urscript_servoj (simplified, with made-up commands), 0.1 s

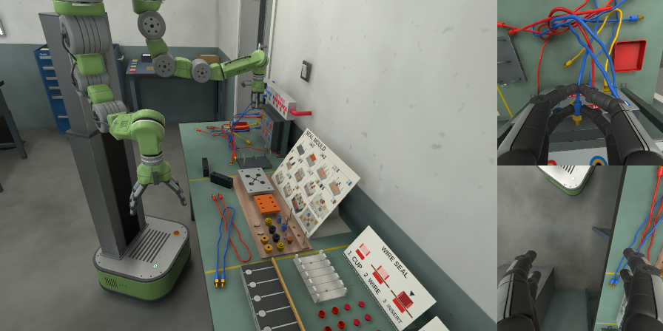R joints 34 -20 69 61 56 -143 -13, 406 -419 187, 0 0 -100, 82 57 0, 126, tips 18 -74 147, 18 74 147, -18 74 147, -18 -74 147. L joints 32 13 54 39 50 -135 -51, 516 467 211, 0 1 -100, -35 94 1, 0, tips 18 4 147, 18 -10 148, -18 -15 146, -18 7 146. Torso joints 822. Base. Camera 801 -1021 756, -17 83 -52, 97 24 6
right: servoj([0.6013, -0.3444, 1.2009, 1.0688, 0.9761, -2.4892, -0.2324])
right: rq_move(0)
right: set_thumb([0.018, -0.074, 0.147])
right: set_index([0.018, 0.074, 0.147])
right: set_middle([-0.018, 0.074, 0.147])
right: set_ring([-0.018, -0.074, 0.147])
left: servoj([0.5528, 0.2219, 0.9476, 0.6880, 0.8705, -2.3496, -0.8937])
left: rq_move(255)
left: set_thumb([0.018, 0.004, 0.147])
left: set_index([0.018, -0.010, 0.148])
left: set_middle([-0.018, -0.015, 0.146])
left: set_ring([-0.018, 0.007, 0.146])
set_torso([0.822])
set_base([0.000, 0.000, 0.0000])

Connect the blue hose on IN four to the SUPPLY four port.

left: servoj([0.5705, 0.2729, 1.0257, 0.5983, 0.9226, -2.4253, -0.7568])
left: set_thumb([0.018, -0.026, 0.126])
left: set_index([0.018, 0.032, 0.118])
left: set_middle([-0.018, 0.024, 0.122])
left: set_ring([-0.018, -0.029, 0.120])
set_base([0.000, 0.000, -0.0002])
